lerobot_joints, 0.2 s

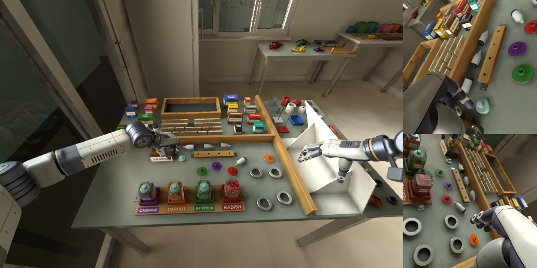R joints 52 101 -66 118 113 -44 -39, 400 -400 244, 0 0 -100, 71 71 0, 96, tips 15 -12 123, 21 106 124, 4 106 125, -13 107 122, -28 104 102. L joints 61 41 -80 93 62 -45 10, 578 109 110, 0 0 -100, -71 71 0, 16, tips 15 -25 125, 15 -69 125, 7 -43 74, -10 -40 66, -21 -39 60. Torso joints 866. Base. Camera 130 -3 699, 70 -3 -72, -4 -100 0
{"right_j1.pos": 52.2, "right_j2.pos": 101.0, "right_j3.pos": -66.2, "right_j4.pos": 117.8, "right_j5.pos": 112.9, "right_j6.pos": -43.7, "right_j7.pos": -39.2, "right_grip.pos": 100, "right_thumb_x.pos": 15.0, "right_thumb_y.pos": -12.1, "right_thumb_z.pos": 123.1, "right_index_x.pos": 21.1, "right_index_y.pos": 105.7, "right_index_z.pos": 124.2, "right_middle_x.pos": 4.0, "right_middle_y.pos": 106.3, "right_middle_z.pos": 125.3, "right_ring_x.pos": -12.5, "right_ring_y.pos": 106.7, "right_ring_z.pos": 121.6, "right_little_x.pos": -28.1, "right_little_y.pos": 104.4, "right_little_z.pos": 102.2, "left_j1.pos": 60.9, "left_j2.pos": 40.7, "left_j3.pos": -80.2, "left_j4.pos": 93.3, "left_j5.pos": 61.6, "left_j6.pos": -45.4, "left_j7.pos": 10.1, "left_grip.pos": 17, "left_thumb_x.pos": 14.9, "left_thumb_y.pos": -25.2, "left_thumb_z.pos": 124.6, "left_index_x.pos": 15.0, "left_index_y.pos": -68.9, "left_index_z.pos": 125.4, "left_middle_x.pos": 6.5, "left_middle_y.pos": -43.4, "left_middle_z.pos": 74.0, "left_ring_x.pos": -9.9, "left_ring_y.pos": -39.9, "left_ring_z.pos": 65.7, "left_little_x.pos": -21.1, "left_little_y.pos": -38.7, "left_little_z.pos": 59.6, "t1.pos": 866.0, "forward.pos": 0.0, "left.pos": 0.0, "turn_left.pos": 0.0}

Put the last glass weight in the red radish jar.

{"right_j1.pos": 52.3, "right_j2.pos": 101.2, "right_j3.pos": -66.2, "right_j4.pos": 117.9, "right_j5.pos": 113.1, "right_j6.pos": -43.6, "right_j7.pos": -39.3, "right_grip.pos": 100, "right_thumb_x.pos": 14.9, "right_thumb_y.pos": -12.0, "right_thumb_z.pos": 123.1, "right_index_x.pos": 21.1, "right_index_y.pos": 105.6, "right_index_z.pos": 124.3, "right_middle_x.pos": 3.9, "right_middle_y.pos": 106.3, "right_middle_z.pos": 125.3, "right_ring_x.pos": -12.6, "right_ring_y.pos": 106.7, "right_ring_z.pos": 121.6, "right_little_x.pos": -28.1, "right_little_y.pos": 104.3, "right_little_z.pos": 102.2, "left_j1.pos": 61.6, "left_j2.pos": 34.0, "left_j3.pos": -81.3, "left_j4.pos": 84.4, "left_j5.pos": 59.4, "left_j6.pos": -43.8, "left_j7.pos": 12.7, "left_grip.pos": 16, "left_thumb_x.pos": 14.6, "left_thumb_y.pos": -24.7, "left_thumb_z.pos": 124.6, "left_index_x.pos": 14.8, "left_index_y.pos": -69.2, "left_index_z.pos": 125.4, "left_middle_x.pos": 6.5, "left_middle_y.pos": -43.5, "left_middle_z.pos": 74.2, "left_ring_x.pos": -10.0, "left_ring_y.pos": -39.9, "left_ring_z.pos": 65.8, "left_little_x.pos": -21.0, "left_little_y.pos": -38.8, "left_little_z.pos": 58.7, "t1.pos": 865.7, "forward.pos": 0.0, "left.pos": 0.1, "turn_left.pos": 0.0}
